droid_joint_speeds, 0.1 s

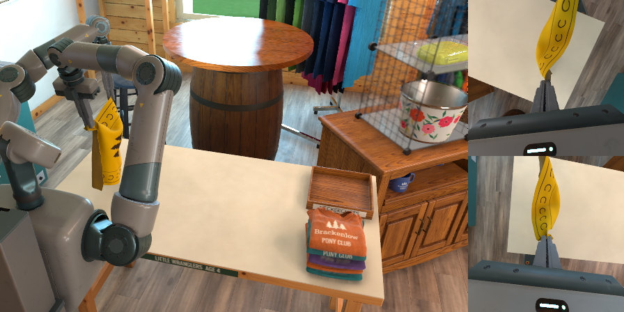R joints 149 7 -105 94 -43 85 78, 450 51 346, 18 -4 -98, -2 -100 3, 2. L joints 122 10 -98 47 -56 111 -108, 672 86 333, -12 -11 -99, -50 87 -4, 2. Torso joints 527. Base. Camera -654 -675 1045, 82 17 -55, 22 -97 2

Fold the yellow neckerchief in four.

[-0.05, -0.13, 0.03, -0.10, 0.06, -0.01, 0.05, 0.98, 0.01, 0.02, 0.04, 0.07, -0.16, 0.01, -0.51, 1.00, 0.000, 0.000, 0.000, 0.00]
